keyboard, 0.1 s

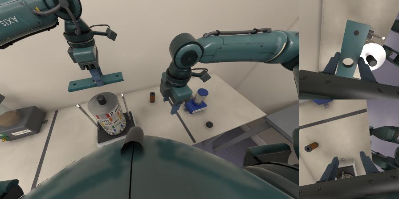R 79 313 237, -1 100 1, 33 1 -94, 56. L -189 236 303, -1 100 -1, 33 -1 -94, 48. Base. Head -7 50. Camera 551, 0 77 64, 100 0 0

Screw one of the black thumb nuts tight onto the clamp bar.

R> d20 f12 w2 q4 L> d7 r2 s18 x10
